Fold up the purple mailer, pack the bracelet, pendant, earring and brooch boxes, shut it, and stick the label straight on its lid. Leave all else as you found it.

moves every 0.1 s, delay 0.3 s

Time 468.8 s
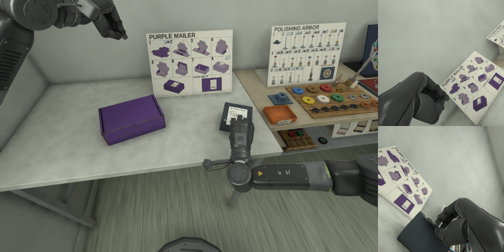C548 R543614359523549584498414551000t516542623i522554625m504553626r487548622l472550609e603581289 L448542378516587547474550417000t515452616i525448626m504454624r487449622l472447610e387560295 E503544

R498488494 Lt496505503
R497483491501499500500
R498480491502500500500t502525487i502485493m499491495r500497499 Lt496505502
R499477492504500499500t501518492i503488495m499493496r499500500e502492502
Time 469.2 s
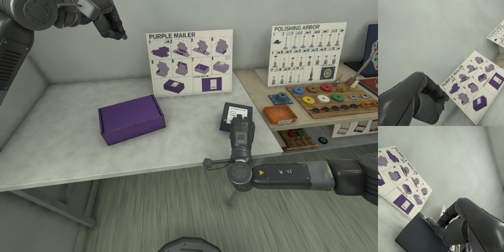C548 R542612358523550583498415552000t516543623i517553624m506551625r488546621l472550609e604580288 L448542378516587547474550417000t515453616i525449626m504454624r487449622l472447610e387560294 E503544

R498473492505500499500r500502501e502490503 Li501497501
R498470491507500498500i503487494r500502501e502491503 Lt496506502
R498468490509500498500t499518492i500487495m500493497e501493502
R493469490511499497500e498495504
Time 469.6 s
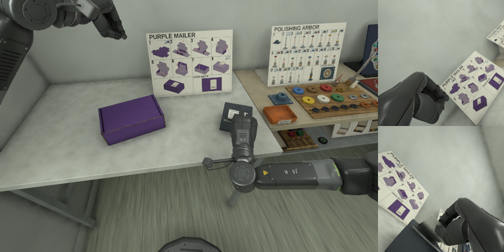C548 R541602355523546586496412548000t517543623i520553625m504551625r488545620l472550609e605577289 L448541378516587547474550417000t515452617i525448626m504453624r487449622l472447610e387560295 E503544

R485472493512497497500e492499507 Lt495505502i499501499
R472480498510495497500i498488495m501493496e486509508 Li498502499
R460491505505492498500t498520491r500499500
R451498510501489499500t498518492
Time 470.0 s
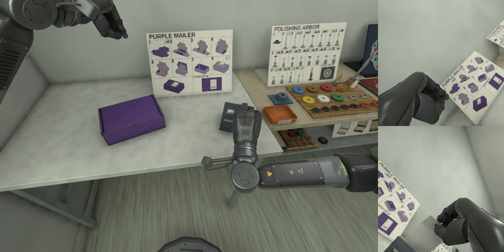C548 R538589352523532592492407535000t517543623i522553625m504551626r488546621l472550609e604575290 L448541378516587547474550417000t515453617i525447627m504454624r487449622l472447610e387560295 E503544

R447500512500488499500r500500499e470503519 Lt495514503m500497501
R447500512500488499500t499521490i498486494m500492496e468500519
R448499511500488499500t499524488i498484492m500491495e468499517 Lt495514503
R448499511499488499500t500527485i498482491m501490494r500499500e468498515 Lt498506502i499501500
